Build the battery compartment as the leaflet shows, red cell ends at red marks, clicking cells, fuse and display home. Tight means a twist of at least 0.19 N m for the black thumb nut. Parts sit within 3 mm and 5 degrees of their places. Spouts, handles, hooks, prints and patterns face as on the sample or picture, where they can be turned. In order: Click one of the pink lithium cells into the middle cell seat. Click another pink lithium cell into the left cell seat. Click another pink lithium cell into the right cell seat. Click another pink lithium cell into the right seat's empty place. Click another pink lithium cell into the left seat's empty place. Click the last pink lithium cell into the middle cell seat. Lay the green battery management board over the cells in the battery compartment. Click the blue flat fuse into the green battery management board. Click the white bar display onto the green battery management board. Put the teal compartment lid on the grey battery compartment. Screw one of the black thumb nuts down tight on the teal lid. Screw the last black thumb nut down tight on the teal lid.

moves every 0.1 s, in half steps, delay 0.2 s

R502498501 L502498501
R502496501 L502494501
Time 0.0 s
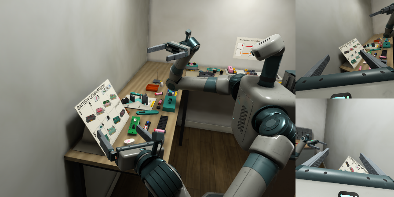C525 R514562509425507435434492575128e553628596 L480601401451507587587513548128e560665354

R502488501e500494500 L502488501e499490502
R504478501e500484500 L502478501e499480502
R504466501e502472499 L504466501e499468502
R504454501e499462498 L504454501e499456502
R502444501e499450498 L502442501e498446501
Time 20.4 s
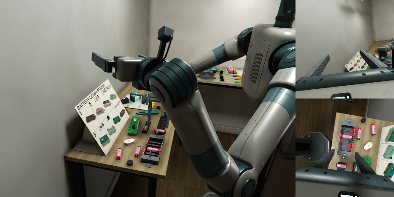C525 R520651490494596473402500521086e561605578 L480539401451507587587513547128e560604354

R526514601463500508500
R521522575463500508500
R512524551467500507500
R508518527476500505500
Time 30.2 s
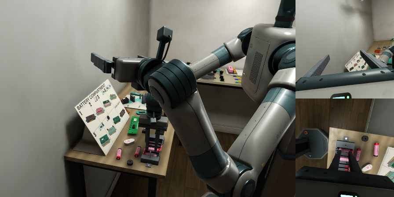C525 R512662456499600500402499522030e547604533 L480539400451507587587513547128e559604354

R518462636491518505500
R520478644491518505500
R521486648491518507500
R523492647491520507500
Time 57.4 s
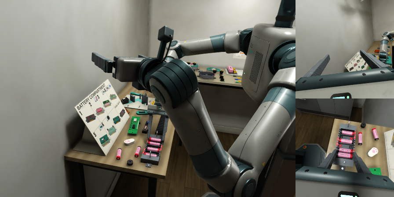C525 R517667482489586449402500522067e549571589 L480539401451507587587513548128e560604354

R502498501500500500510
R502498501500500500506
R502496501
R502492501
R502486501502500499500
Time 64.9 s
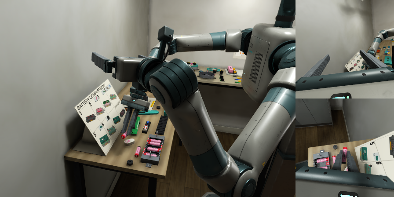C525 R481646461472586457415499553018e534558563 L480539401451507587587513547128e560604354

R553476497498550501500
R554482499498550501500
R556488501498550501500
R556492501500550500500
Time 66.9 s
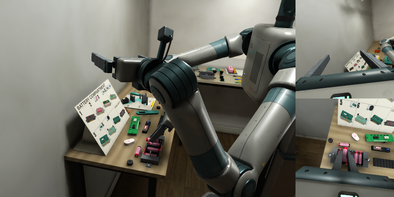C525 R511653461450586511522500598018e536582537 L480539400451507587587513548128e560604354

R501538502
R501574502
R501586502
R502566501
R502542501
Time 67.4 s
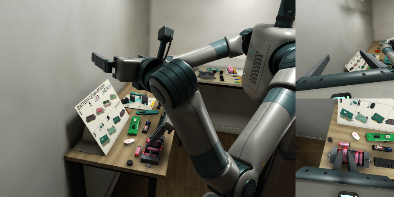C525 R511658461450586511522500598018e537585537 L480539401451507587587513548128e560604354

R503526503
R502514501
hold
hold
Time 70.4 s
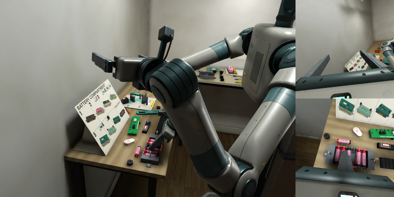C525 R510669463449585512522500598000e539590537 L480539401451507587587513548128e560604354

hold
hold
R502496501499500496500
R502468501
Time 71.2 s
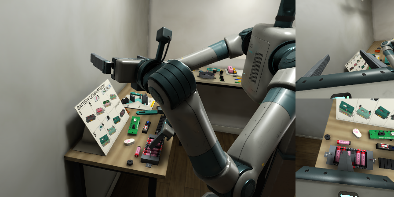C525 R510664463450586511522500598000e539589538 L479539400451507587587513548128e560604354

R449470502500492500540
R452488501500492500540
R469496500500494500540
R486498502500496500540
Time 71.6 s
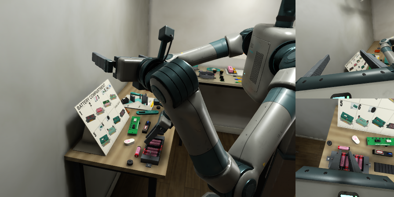C525 R504656463449586510519500598040e536582540 L480539400451507587587513548128e560604354

R498496501500498500517
hold
hold
hold
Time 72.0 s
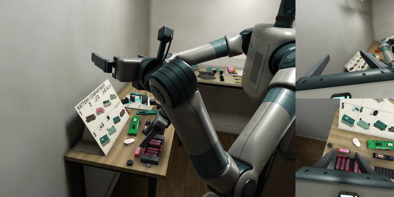C525 R501656463449586509517500599085e535580540 L480539401451507587587513548128e560604354

hold
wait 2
R485534504499500502490
R467566507
R459582510
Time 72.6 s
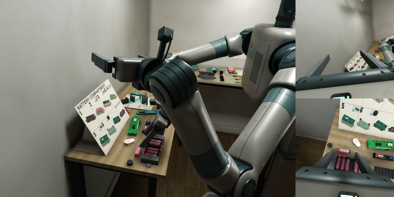C525 R501656463449586509517500599085e535580540 L480539401451507587587513548128e560604354

R463572508500500500500
R474550505
R485534504
hold
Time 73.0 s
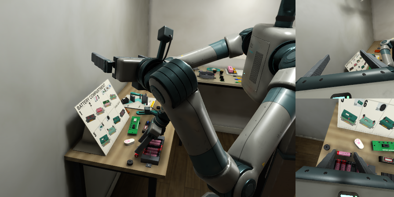C525 R495668464449586509517500599075e537586539 L480539401451507587587513548128e560604354

hold
R501502502
hold
hold
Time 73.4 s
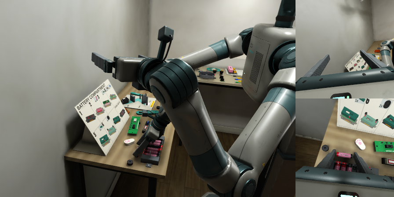C525 R493671464449586509517500599075e538588539 L480539400451507587587513548128e560604354

hold
R502498501500500500460
R502498501500500500460
R502498501500500500460
R502498501500500500490
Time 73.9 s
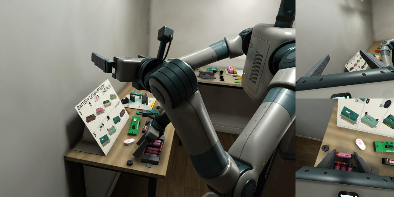C525 R493671464449586509517500599068e538588539 L480539400451507587587513548128e560604354

R502498501500500500490
R502498501500500500490
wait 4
R502456501e488472503
R502418501500498500500e480450512
R502404501500484500500e477436527
R506416500500470500500
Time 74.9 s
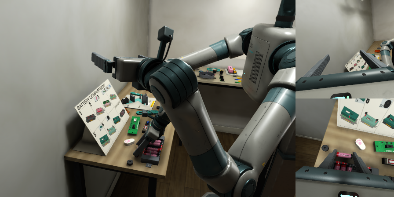C525 R493670464449586509517500599067e538587539 L480539401451507587587513548128e560604354

R508432500500460500500
R511440501500454500500
R513446502500452500500
R518446503500452500500
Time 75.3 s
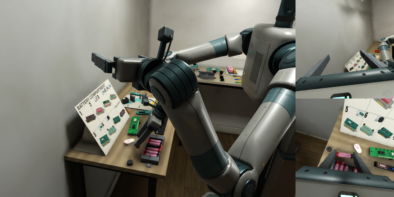C525 R494656464448586502504500600067e535577545 L480539400451507587587513547128e560604354

R523448506500452500500e499448561
R525450507500452500500e500446560
R530454510498450501500e503444563
R535458513500450500500e507450562
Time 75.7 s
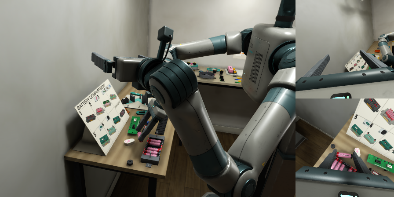C525 R496648464450586488477500597067e534569554 L480539401451507587587513547128e560604354

R538462516500452500500e511456561
R543468519500452500500e514458563
R548482522499452498500e517466560
R550494521499452498500e517468560
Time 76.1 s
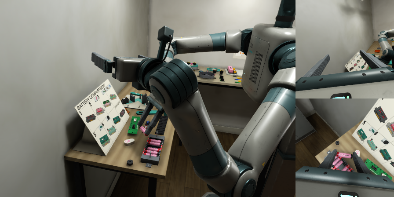C525 R501641466454585475451499587067e535561564 L480539401451507587587513547128e560604354

R548510522499452498500e518482549
R543522519500452500500e517488545
R538534516500450500500e513490532
R532542512500450500500e507488519
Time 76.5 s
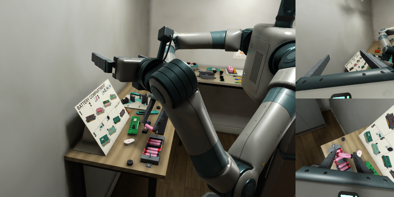C525 R508640469463586464429500571067e538556574 L480539401451507587587513547128e560604354

R525544507500450500500e500478506
R518542505500452500500e493472491
R516534504500452500500
R511526501500454500500
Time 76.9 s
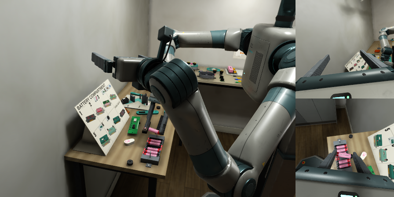C525 R513646470475586455412500548067e539554578 L480539401451507587587513548128e560604354

R507514502500468500500
hold
hold
hold
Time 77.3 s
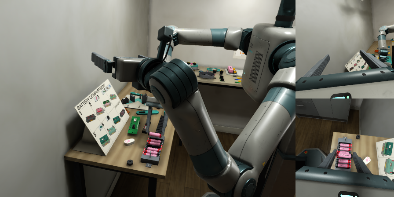C525 R515651470487586450403500525067e538548575 L480539400451507587587513548128e560604354

hold
hold
R502542501e497530490
R502582501e496562480
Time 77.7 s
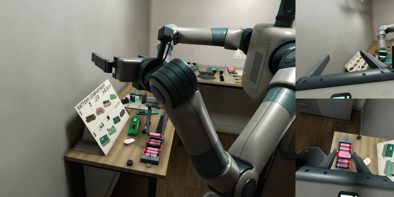C525 R515651471489586450402500522067e537547574 L480539401451507587587513548128e560604354

R504592501498498501500
R501570502
R501542502
R503526503
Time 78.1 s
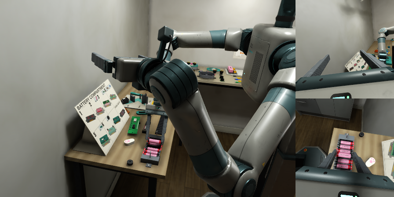C525 R515663470489586450402500522067e537554573 L480539400451507587587513548128e560604354

R505514503
hold
R502500501
hold
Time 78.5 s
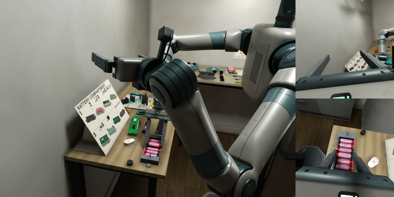C525 R515667471489585449402500521067e537559572 L480539401451507587587513548128e560604354

hold
hold
R502498501500500500510
R502498501500500500506
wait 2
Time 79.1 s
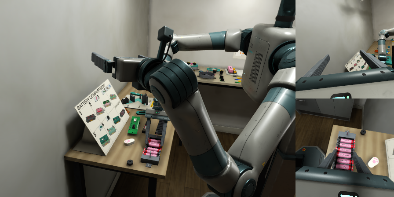C525 R515668471489586449402500521078e537560572 L480539401451507587587513548128e560604354

R504494501
R504488501
R503486503508500500500
R503492503522500496500e483478463
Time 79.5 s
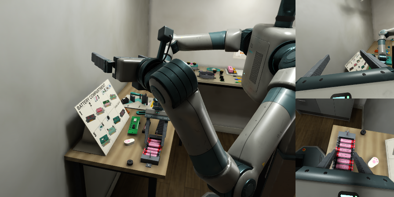C525 R515667471489586449402500521073e537559572 L480539401451507587587513548128e560604354

R504498505535500492460e473470435
R505502505543500490460
R504502507547500491465
R504502507547500491500
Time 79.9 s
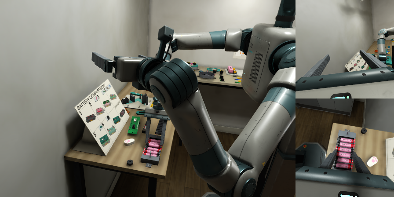C525 R515666471491591460402500521049e535556568 L480539401451507587587513548128e560604354

R505500509547500491500
R505500509547502491500
R505502509539500491500
R504510505526500495500
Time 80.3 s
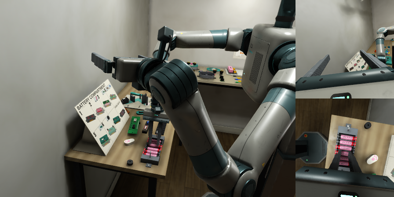C525 R515667472497599485402500521029e530550552 L480539400451507587587513548128e560604354

R505518503
R505522503
R503524503
R503530503
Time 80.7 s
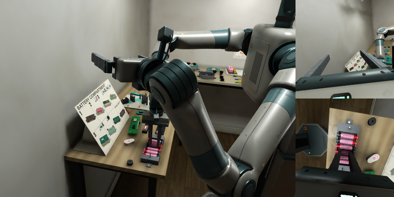C525 R515669472500600500402500522029e529549540 L480539400451507587587513548128e559604354

R503526503
R503524503
hold
hold
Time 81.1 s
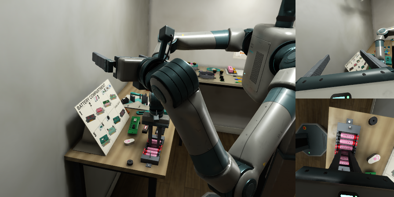C525 R515670472500600500402500522029e529551539 L480539401451507587587513548128e560604354

R503496503
R503468503
R503442503e499452511
R500418506
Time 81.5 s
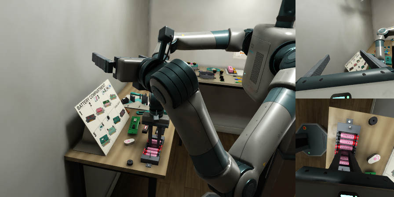C525 R515670473500600500402500522029e529551539 L480539400451507587587513548128e559604354

R489414534490498503500
R475422567480496504540
R459438599472494504500
R450456616468494503500
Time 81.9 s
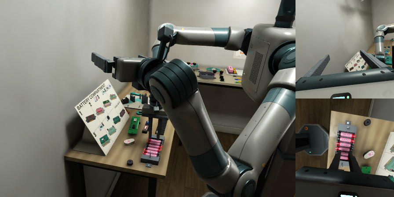C525 R514658475499600498402500521029e529543543 L480539400451507587587513548128e560604354

R446472624468492503500
R444482626468492505500e565524662
R444488626468492505500e569534649
R445490628468494505500
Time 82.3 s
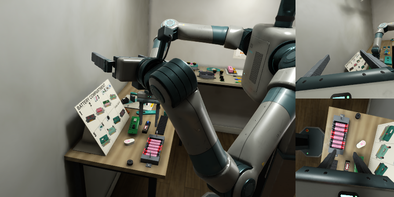C525 R506652493498598480401501517069e535540570 L480539401451507587587513547128e560604354

R445496628466494505500
R445500628466494505500
R449508621467494507500
R454516609469492507500
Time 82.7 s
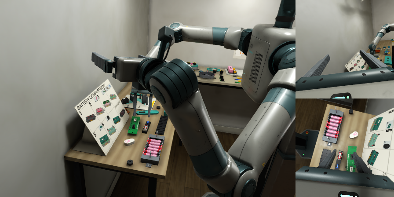C525 R497650513497593463401502513069e547546593 L480539400451507587587513548128e560604354

R465524583469492507500
R476526555471492506500
R488520530478496504500
R496510514487498504500
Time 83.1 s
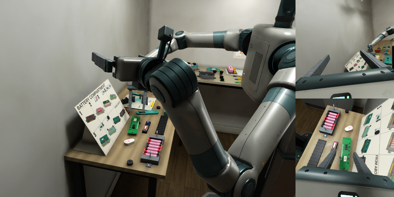C525 R489653530496584446400501509069e558559605 L480539401451507587587513547128e560604354

hold
hold
hold
hold
